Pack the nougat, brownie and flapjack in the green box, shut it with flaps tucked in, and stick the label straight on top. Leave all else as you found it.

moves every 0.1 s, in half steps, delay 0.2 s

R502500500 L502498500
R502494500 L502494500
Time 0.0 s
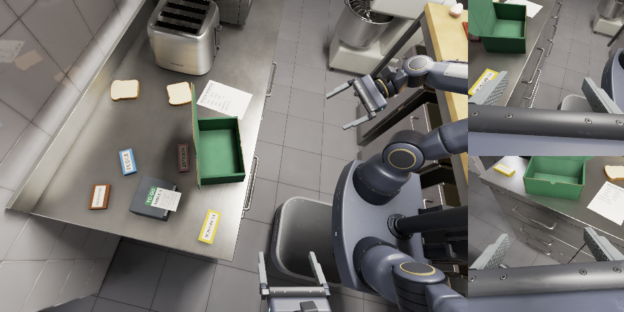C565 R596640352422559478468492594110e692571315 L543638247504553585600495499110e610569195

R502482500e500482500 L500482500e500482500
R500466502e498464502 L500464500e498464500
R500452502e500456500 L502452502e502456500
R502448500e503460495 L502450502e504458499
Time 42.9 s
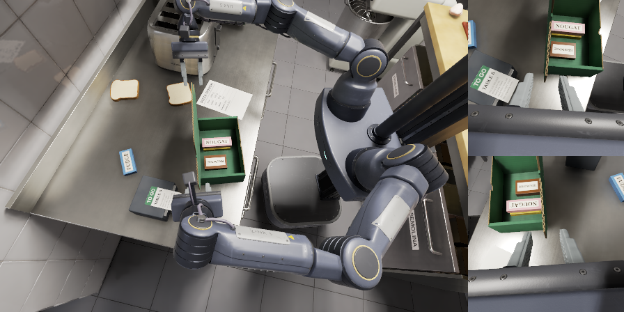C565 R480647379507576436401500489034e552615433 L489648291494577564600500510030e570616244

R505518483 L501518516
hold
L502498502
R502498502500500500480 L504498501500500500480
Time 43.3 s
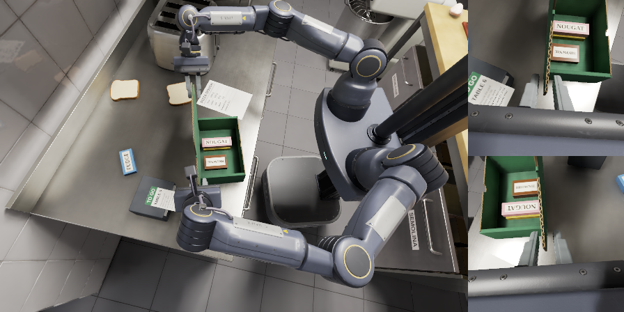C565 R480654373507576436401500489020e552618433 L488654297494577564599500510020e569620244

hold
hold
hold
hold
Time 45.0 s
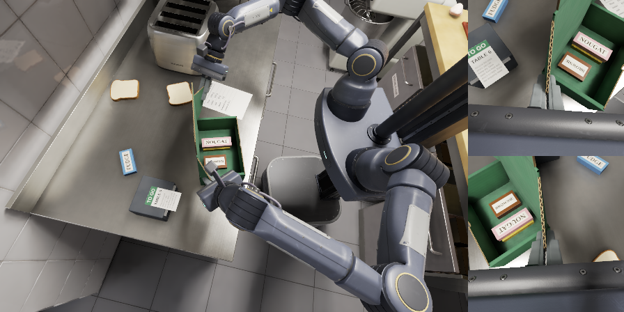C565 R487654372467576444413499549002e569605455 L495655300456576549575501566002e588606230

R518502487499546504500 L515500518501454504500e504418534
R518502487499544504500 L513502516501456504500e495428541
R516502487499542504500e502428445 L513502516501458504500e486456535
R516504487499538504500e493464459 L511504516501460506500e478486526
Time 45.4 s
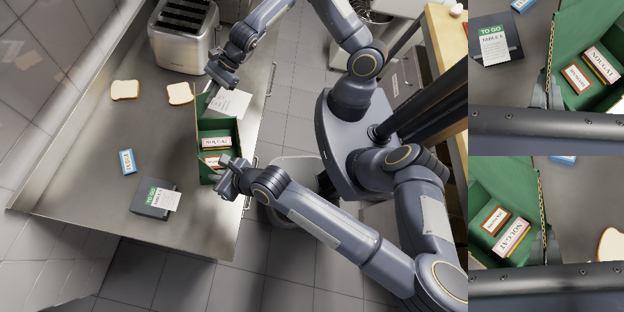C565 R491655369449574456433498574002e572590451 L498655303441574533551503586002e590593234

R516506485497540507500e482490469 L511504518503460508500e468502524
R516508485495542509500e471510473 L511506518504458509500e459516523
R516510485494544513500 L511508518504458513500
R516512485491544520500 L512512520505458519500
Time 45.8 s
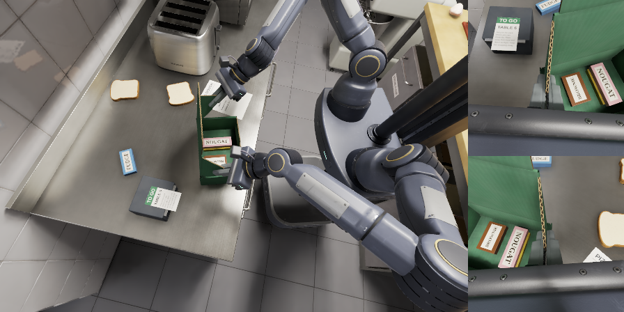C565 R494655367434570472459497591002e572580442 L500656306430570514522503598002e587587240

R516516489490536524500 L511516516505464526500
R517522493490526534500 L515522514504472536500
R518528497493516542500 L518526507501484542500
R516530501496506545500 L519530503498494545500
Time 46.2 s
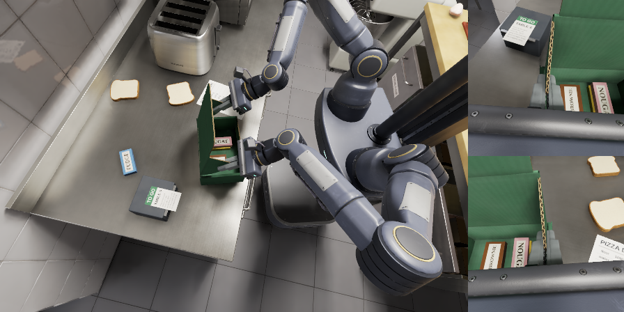C565 R498658363419558491488500599002e563587436 L503658310419557493491500600002e575594246

R515530503500498545500 L516528499494502544500
R511528506501494542500 L514528498491506540500
R509522506504494532500 L512522498491506530500
R505510503503498516500 L508510501495504515500
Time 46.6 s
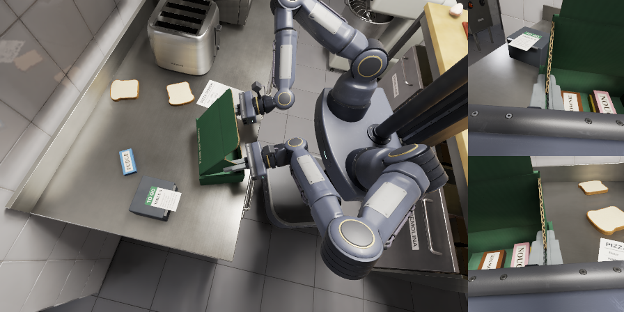C565 R502664363404528492493502600002e554603432 L507664311405528488486498599002e566609250

R502500502
hold
hold
R500498500500502500526
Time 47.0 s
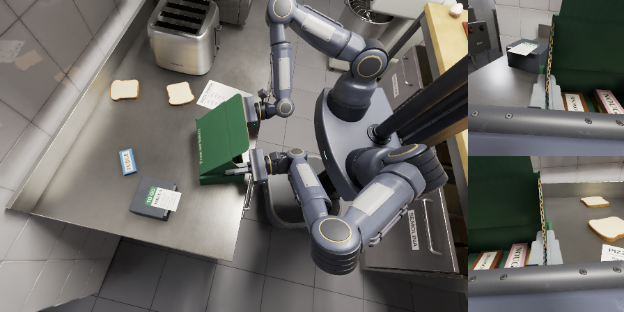C565 R503667364402514490489500599002e552611431 L508667311401514490490500599002e564616252

hold
hold
R500498502
hold
hold
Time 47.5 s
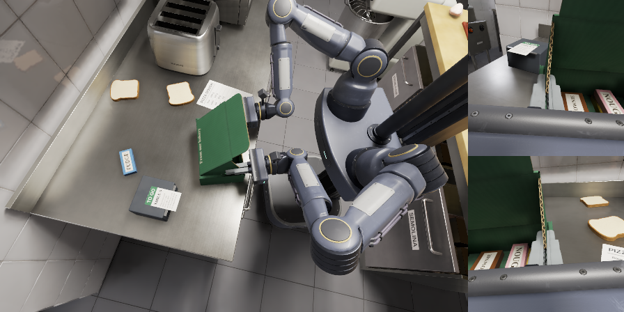C565 R503667364402514490490501599002e552611431 L508667311402514490489500599002e564616252

hold
hold
R511498502
R529494503
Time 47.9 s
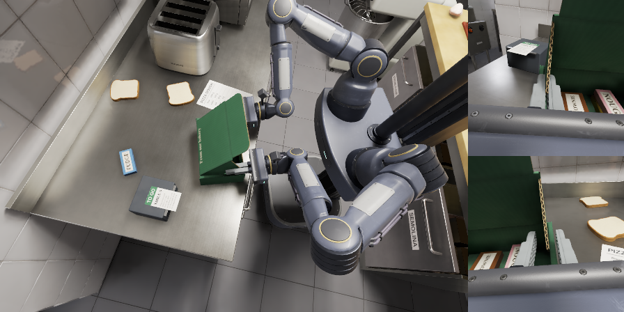C565 R503667364401514490490500600028e552611431 L508667311401514490490500599002e564616252

R552492507501494496500
R573492509504482487500
R578482502513474483532
R568460482529472483500
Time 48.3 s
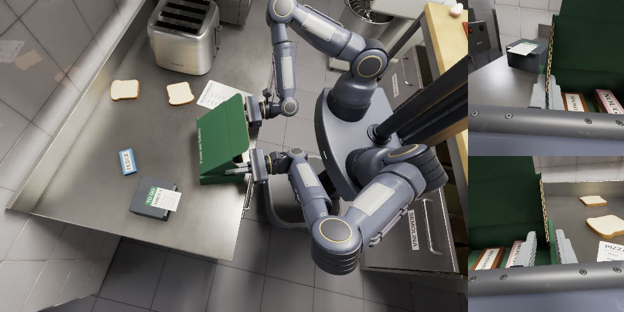C565 R510666365402517487487500599028e554608435 L508667311401514490490500599002e564616252

R554440462542472484500
R543430454547474490500
R538426453549474491500
R538426453549476491500
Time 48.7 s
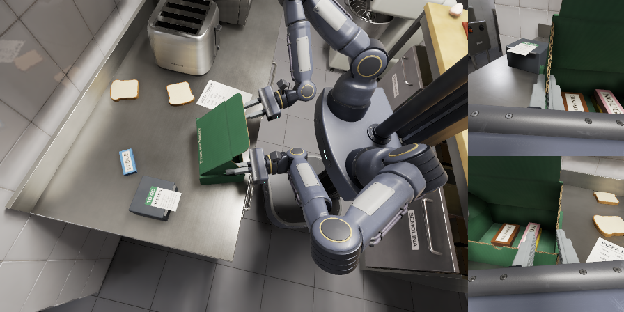C565 R522659361408531475469484594038e560591434 L508667311402514490490500599002e564616252

R531428456547476492500
R517428460549476491500
R495432472549476489500
R472436481547476490500
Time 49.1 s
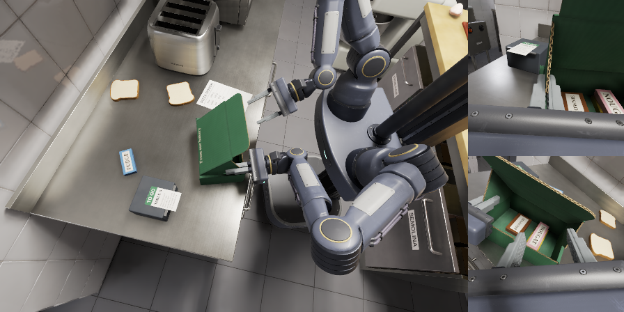C565 R530641350417548473449452571060e584559424 L508667311401514490490500599002e564616252

R453440488545476492500
R442444494545476492500
R437448497547476492500
R435466499550476493500
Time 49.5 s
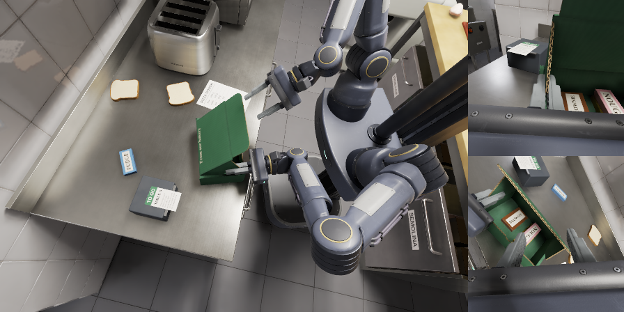C565 R524629346423560477437437546060e593553422 L508667311402514490490500599002e564616252

R439494501550476493500
R454530502545478492500
R476552502535482494500
R507554503520490498500
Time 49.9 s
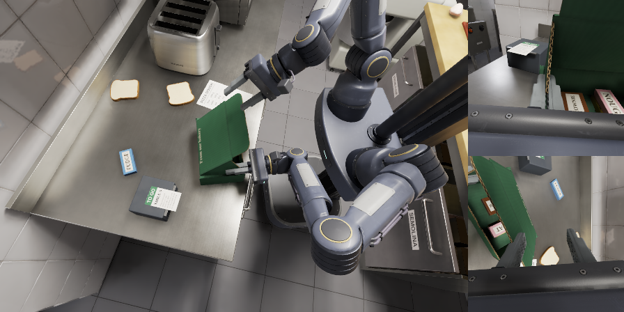C565 R509623346431572489427431506060e583557417 L508667311402514490490500599002e564616252

R529546505506496499500
R534548506501500496500
R525556506501500494500e479516498 L500498500502500500500
R513562502500500490500
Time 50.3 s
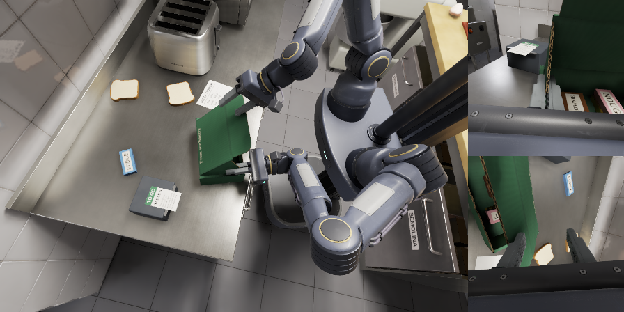C565 R509633346433574493426433492059e580558415 L508667311401513490490501599002e564616252

R498562500502500487500
R482556501501500486500
R474550501501500486463
R474538501501500486500
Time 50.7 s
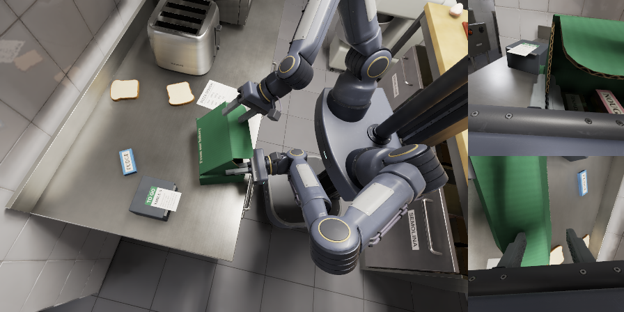C565 R511645346439579494422439492059e573564414 L508667311401512490490500599002e564617252

R478526500502500487500 L502496502
R486512500
hold
hold
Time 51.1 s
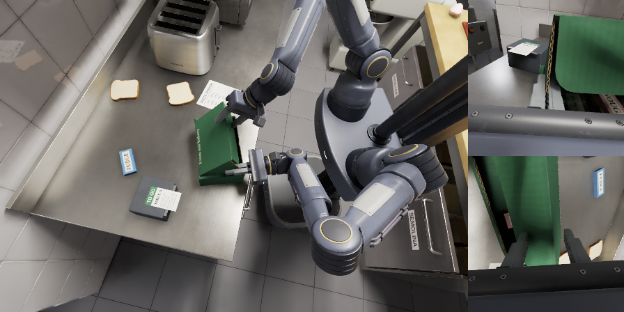C565 R506653346448585495415447491038e568569412 L508667310402514488488501599003e564616252

R504502501498502500497
hold
hold
R502504502500500498500 L503496504502502502526
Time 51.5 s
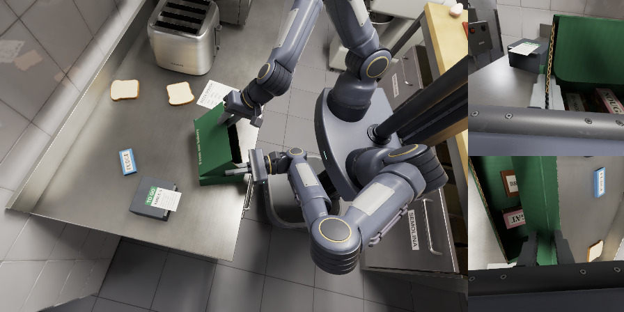C565 R505652346447584495416446491023e568568412 L508667310402514489489501599002e564616252

hold
hold
hold
hold
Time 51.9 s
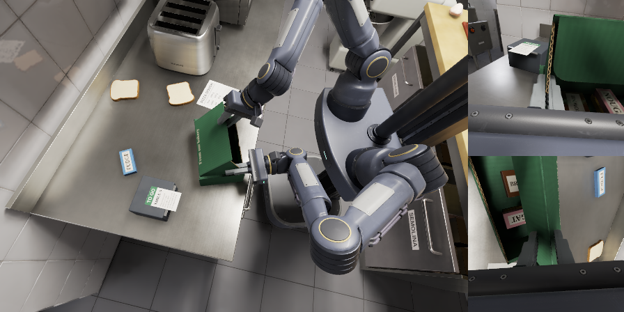C565 R505652346447585495416447491023e568568413 L508667310402514488488501599002e564616252

R500502502
L502500500
L516498501
L538494505500498498500
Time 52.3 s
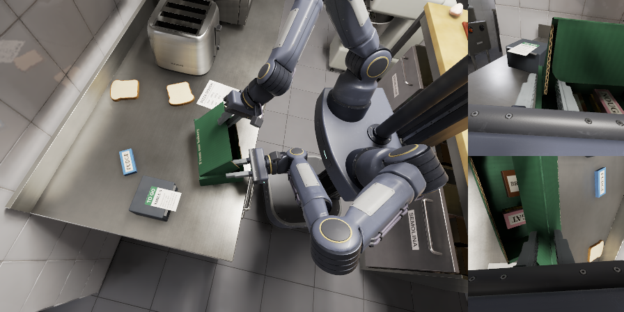C565 R506652346447585495416447491022e568569413 L508667311401514490489500599028e564616252

L560494508501504492500
L576492505501516484500
L571482477500522478500
L551466446499522474520
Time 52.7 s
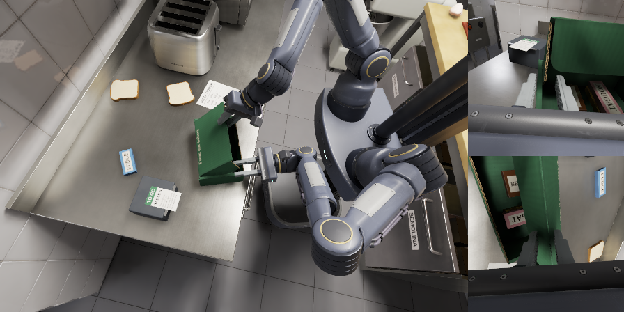C565 R505652346447585495416447491022e568569413 L517666312402518492492500600028e564616251

R506510501500500500500 L519466436486522478500
R515522503498496500505 L488476441469524485500
R521534506498496500503 L460490456458526493500
R524540508500498500507 L446500471451528501500
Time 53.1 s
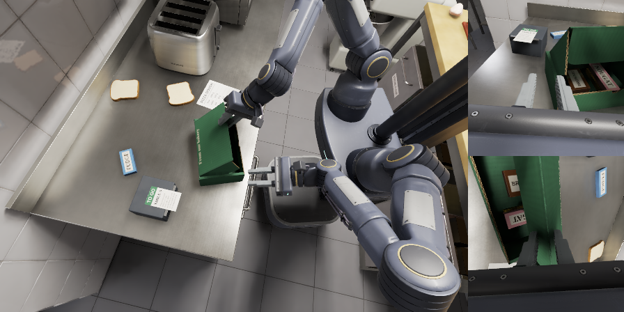C565 R506653346447585495416447490022e568569413 L525660301406534506509507599028e584594238

R526542508 L442506482450528503500
R525544506500500498500 L442506484450526505500
R523542504 L445506485450526505500
R521540504500500500540 L442508484448528505500
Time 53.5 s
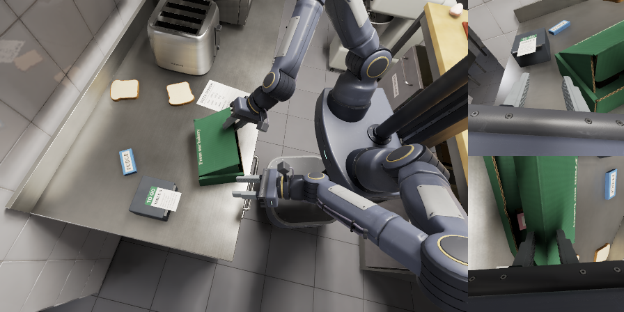C565 R511661347447585494416447489031e567569413 L514661295408537512528540587048e592581240

R515528503500500500540 L442506484448528505500
R509512503500500500531 L444506484450526505500
R504502501 L442506484450526505500
L444508484450526505500
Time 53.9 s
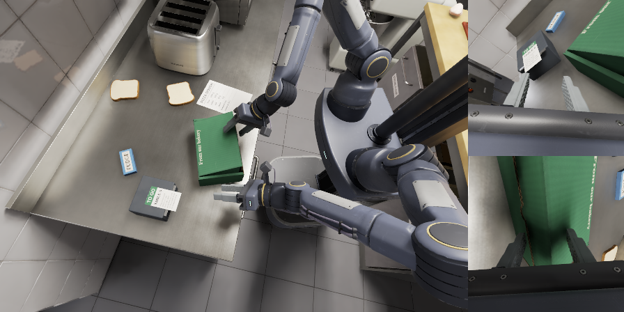C565 R514668347447585493416447488071e565571411 L499663290410540517542573554048e587579245

L444508484450526505500
L444508484450526505500
L447506485452526506500
L455506488460522505500
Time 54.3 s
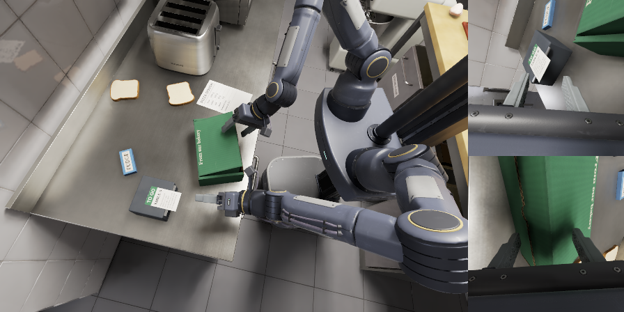C565 R515668347447585494416447488076e565571411 L488665287412543519546587519048e584579249

L470504491472514503500
hold
L500498500
L502498502500500500500
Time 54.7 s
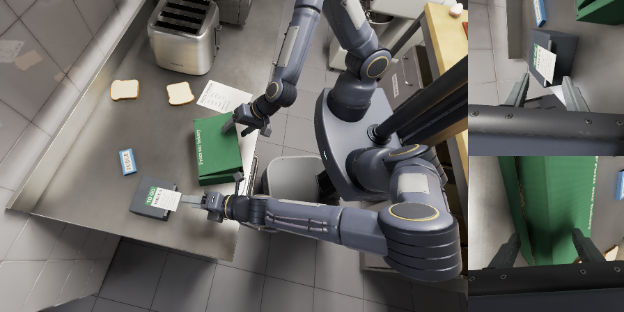C565 R515668347447585493416447488076e565571411 L479666284413545519544589490048e579581252

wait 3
R501500504
hold
hold
R502500502 L500500502
